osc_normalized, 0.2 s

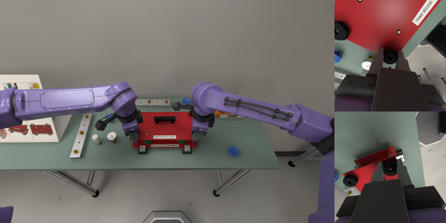R 433 -113 109, 0 0 -100, -99 17 0, 30. L 432 132 109, 0 0 -100, -93 -36 0, 30. Base. Head 0 52. Camera 125 0 638, 62 0 -78, 0 -100 0

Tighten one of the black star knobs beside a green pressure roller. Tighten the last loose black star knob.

[0.000, 0.000, 0.000, 0.000, 0.000, -0.656, 0.98, 0.000, 0.000, 0.000, 0.000, -0.001, -0.670, 0.99, 0.000, 0.000, 0.000, 0.000, 0.000]
